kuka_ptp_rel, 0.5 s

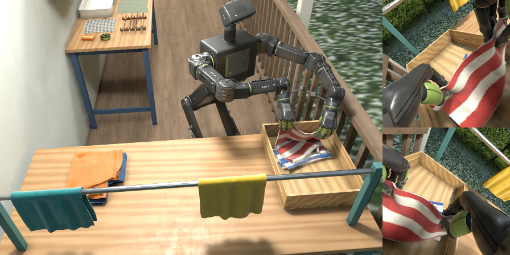R joints 97 11 -98 93 56 -92 110, 546 -2 967, 11 3 -99, 89 -44 8, 0, tips 15 34 123, 21 47 125, 5 44 124, -12 46 121, -28 49 109. L joints 81 32 -80 63 103 -55 -19, 629 125 925, -8 -16 -98, -70 71 -6, 0, tips 15 -39 125, 22 -51 126, 7 -51 126, -12 -47 122, -28 -49 109. Torso joints 391. Base. Camera 1407 -1050 2119, -65 37 -66, 52 86 -3

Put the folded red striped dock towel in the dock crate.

R: PTP_REL {A1 -0.31, A2 0.22, A3 -0.13, A4 -0.11, A5 -0.45, A6 0.94, A7 0.46}
L: PTP_REL {A1 1.19, A2 3.61, A3 2.32, A4 4.41, A5 0.24, A6 0.49, A7 0.67}
